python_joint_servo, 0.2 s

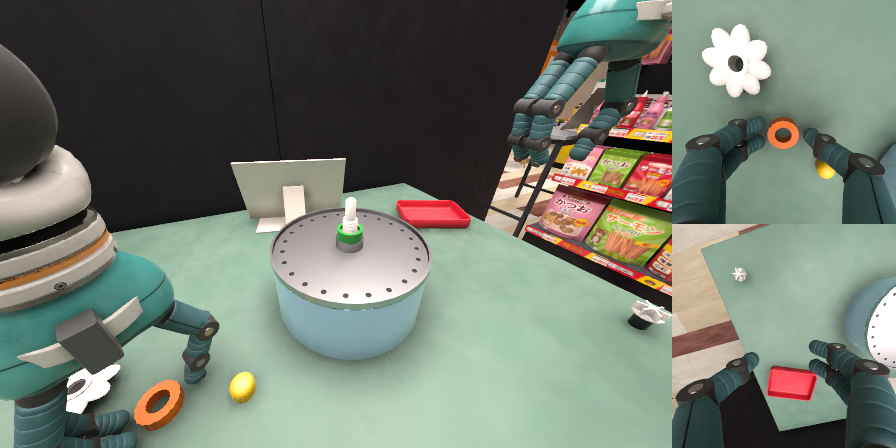R joints 72 86 -49 114 96 -92 -44, 419 -330 195, 0 0 -100, 0 100 0, 55, tips 0 -36 146, 12 35 147, -12 35 147. L joints 88 54 -95 128 -110 70 47, 319 123 17, 0 0 -100, 64 -77 0, 41, tips 0 30 146, 12 -28 146, -12 -28 147. Torso joints 460. Base. Head -11 30. Camera 196 -17 251, 85 -16 -50, -19 -98 0
right.servo_j([1.255, 1.509, -0.859, 1.997, 1.683, -1.606, -0.766])
right.gripper.move(0.055)
right.move_thumb(0.000, -0.036, 0.146)
right.move_index(0.012, 0.035, 0.147)
right.move_middle(-0.012, 0.035, 0.147)
left.servo_j([1.544, 0.940, -1.655, 2.239, -1.918, 1.221, 0.823])
left.gripper.move(0.041)
left.move_thumb(0.000, 0.030, 0.146)
left.move_index(0.012, -0.028, 0.146)
left.move_middle(-0.012, -0.028, 0.147)
torso.move(0.460)
base.move(0.000, 0.000, 0.000)
head.move(-0.186, 0.525)

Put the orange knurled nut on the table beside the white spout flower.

right.move_thumb(0.000, -0.037, 0.146)
right.move_index(0.012, 0.036, 0.147)
left.servo_j([1.546, 0.942, -1.653, 2.241, -1.915, 1.222, 0.823])
left.gripper.move(0.042)
left.move_thumb(0.000, 0.029, 0.146)
left.move_index(0.012, -0.031, 0.146)
left.move_middle(-0.012, -0.030, 0.147)
head.move(-0.184, 0.524)
